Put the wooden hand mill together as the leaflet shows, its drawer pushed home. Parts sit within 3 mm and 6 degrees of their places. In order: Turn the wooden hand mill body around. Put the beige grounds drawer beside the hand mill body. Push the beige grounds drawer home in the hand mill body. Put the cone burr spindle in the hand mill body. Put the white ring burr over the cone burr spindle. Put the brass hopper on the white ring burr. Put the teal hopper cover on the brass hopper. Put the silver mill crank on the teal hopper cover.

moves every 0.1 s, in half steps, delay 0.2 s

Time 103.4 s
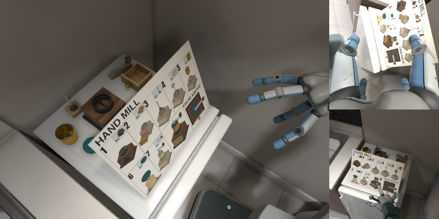C560 R574612317432573498493496600160t500407658i593500658m500593658r407500658e633557260

hold
R500494500
R500480500e500482500
R500464500e500464500
R500458500e500456500
R500462500e500458500
R500474500e500468500
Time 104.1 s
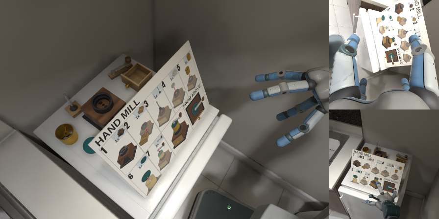C560 R574607317432573498493496600160t500407658i593500658m500593658r407500658e633554260

hold
hold
hold
hold
hold
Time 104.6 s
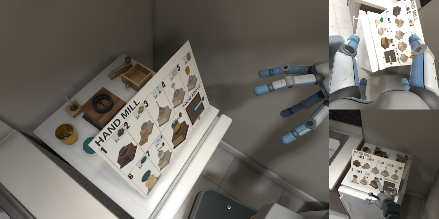C560 R574602317432573498493496600160t500407658i593500658m500593658r407500658e633547260

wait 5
B500500498
B503500487
B507500469
R499500502 B510500454
B510500451
B509500459
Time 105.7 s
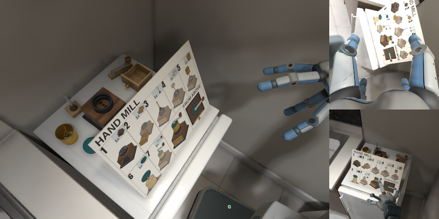C560 R578602320432573502499496600160t500407658i593500658m500593658r407500658e633547259

B505500476
B506500493
B517500501
B531500502
B537500501
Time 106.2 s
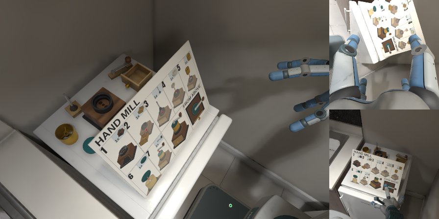C560 R585602324432573509510496599160t500407658i593500658m500593658r407500658e634547259

B533500500
R503498497 B520500500
hold
hold
hold
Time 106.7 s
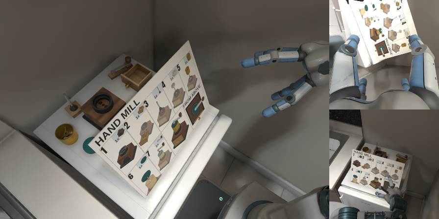C560 R571602334433573509509496599160t500407658i593500658m500593658r407500658e621547268

hold
hold
hold
hold
R497500503
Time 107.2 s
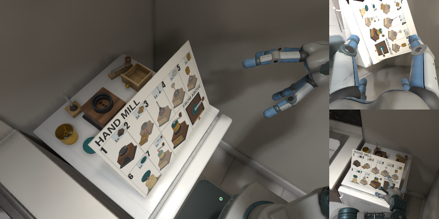C560 R572602333432573509509496599160t500407658i593500658m500593658r407500658e621547268

R493500506499502497500
R488500512499504497500
R481498518499506497500
R475496524498508495500e480498511
R466496529497510492500e473498512
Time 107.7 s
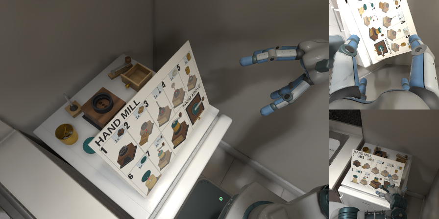C560 R570602335434574510511497599160t500407658i593500658m500593658r407500658e620547268

R457496534497512492500e470498513
R453494534499514493500e469498511
R446490536499516493500e464498508
R438488534499520493500e460500507
R430486531498520495500e457502503
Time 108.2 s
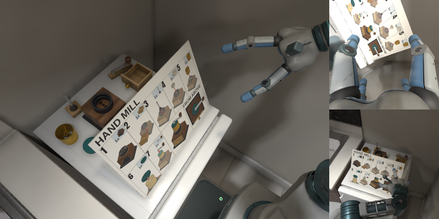C560 R560601344440578514522499598160t500407658i593500658m500593658r407500658e613547272

R425482527499522497500e454502502
R419480522501524498500e451504497
R413478515501524498500e450506490
R413474506499524502500e449506487
R412470497500526504500e451508481
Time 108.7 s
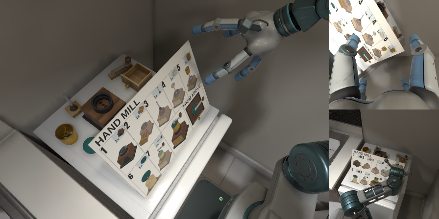C560 R538596352447581525543500590160t500407658i593500658m500593658r407500658e599547274

R411470488499526506500e454510476
R414470478499526508500e455512472
R419470472499524508500e460512468
R424470463498524510500e463514465
R429470457497522512500e468516462
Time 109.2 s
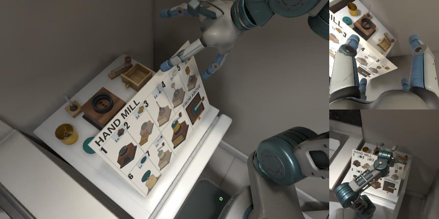C560 R517589350450579535561504579160t500407658i593500658m500593658r407500658e588549270

R437474454496520514500e473516462
R445476450496520514500e479514463
R452478449495518513500e483514464
R460480450495516513500e486514468
R467482455495514513500e489512469
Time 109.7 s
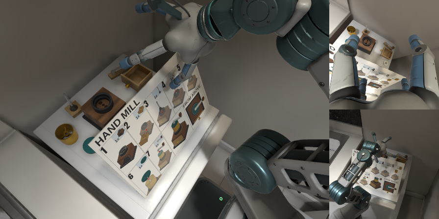C560 R499582338448575542574515565160t500407658i593500658m500593658r407500658e580553261

R474484459495512511500e492510473
R479488463494510508500e494510478
R485492470495508507500e496508483
R490494478498506506500e497506486
R496496485498502504500e499504491
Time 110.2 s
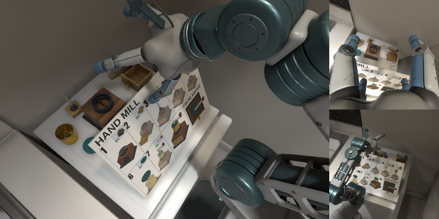C560 R491577327446571544579526555160t500407658i593500658m500593658r407500658e577556254

R499498493
hold
hold
R480502511t500512500i488500500m500488500r512500500
R459504524498500499500
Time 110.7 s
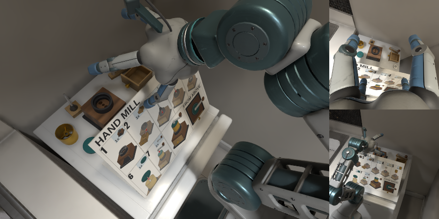C560 R490577324445571545580529553160t500407658i593500658m500593658r407500658e577557251

R435516535494500493500t500511499i489500499m500489499r511500499
R422530541490500487500t500510499i490500499m500490499r510500499
R417550536486500481500t500512500i489500500m500489500r511500500
R423564532482500477500t500513500i488500500m500488500r512500500
R435570525479500474500t500512500i488500500m500488500r512500500
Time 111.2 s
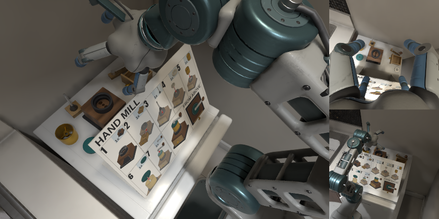C560 R476582332450577540582526551134t500424657i577500657m500577657r423500657e565550260

R444574520477500473500t500505500i490500500m500490500r510500500
R452576516479500474500t500504500i495500500m500495500r505500500
R459578515479500472500i499500500m500499500r501500500
R463580515478500471500t500508500i492500500m500492500r508500500
R464586513477500473500t500501500i499500500m500499500r501500500
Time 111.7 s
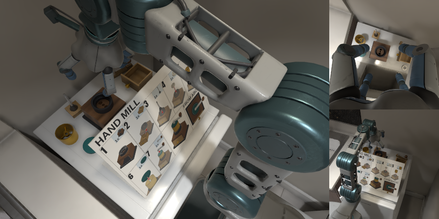C560 R460604338475595520587513547107t500438657i564500658m500564658r436500658e533549281

R469596513479500474500i499500500m500499500r501500500
R474598511482500477500
R482586507486500483500
R491568505491500490500
R497544501
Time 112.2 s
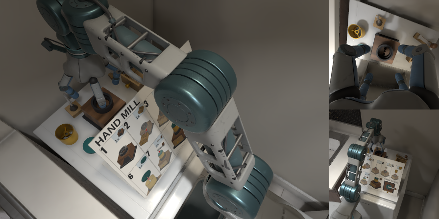C560 R453626340497600502589502545103t500439657i561500658m500561658r439500658e515560295

R498524499500500500500
R500512500
R500508500
R500504500
hold
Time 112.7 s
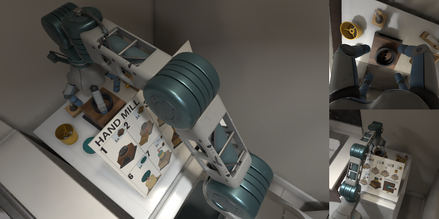C560 R452636340500600500589500545103t500439657i561500658m500561658r439500658e510565298

hold
R501512503t500505500i495500500m500495500r505500500
R503528503
R504540506t500505500i495500500m500495500r505500500
R504544506t500505500i495500500m500495500r505500500
R503540503t500503500i495500500m500495500r505500500
